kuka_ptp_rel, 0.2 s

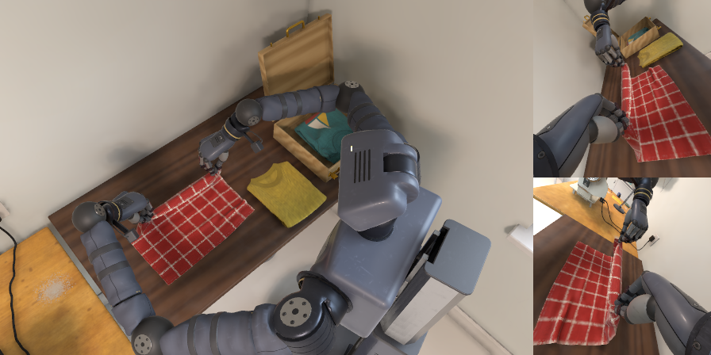R joints 69 47 -71 105 80 -55 -4, 540 -99 146, 5 7 -100, 52 85 8, 0, tips 14 41 125, 20 52 126, 4 47 125, -13 47 122, -27 49 109. L joints 62 31 -47 72 94 -85 -58, 599 145 148, 1 -8 -100, -4 100 -8, 0, tips 20 -54 120, 22 -61 126, 7 -46 124, -12 -49 122, -28 -52 109. Torso joints 635. Base. Camera 14 508 1266, 28 -49 -82, -84 -54 4

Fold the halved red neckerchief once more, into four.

R: PTP_REL {A1 -0.51, A2 0.89, A3 -1.41, A4 2.50, A5 -1.87, A6 1.36, A7 2.28}
R: GRIP(0.3)
L: PTP_REL {A1 -1.87, A2 2.00, A3 -0.26, A4 3.51, A5 0.44, A6 1.23, A7 0.89}
